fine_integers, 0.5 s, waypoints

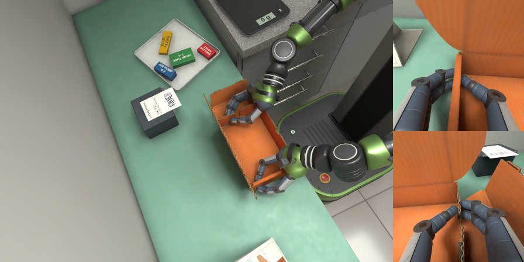R 497 -105 840, 87 -3 -49, -3 -100 0, 4, tips 0 -9 146, 12 12 146, -12 12 147. L 525 111 830, 82 1 -58, -3 -100 -6, 5, tips 0 10 143, 12 -13 146, -12 -12 146. Base. Camera 669 244 1656, -6 -40 -91, -90 42 -13
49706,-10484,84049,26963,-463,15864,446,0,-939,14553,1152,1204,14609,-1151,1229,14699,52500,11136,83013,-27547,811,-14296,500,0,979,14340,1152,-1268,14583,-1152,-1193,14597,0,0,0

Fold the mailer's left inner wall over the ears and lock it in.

49777,-10520,83813,26360,-444,16805,885,0,-1333,14564,1151,1249,14718,-1151,1272,14696,52326,11016,82664,-27461,815,-14620,24,0,447,14128,1152,-464,14314,-1152,-622,14390,-14,-7,-5
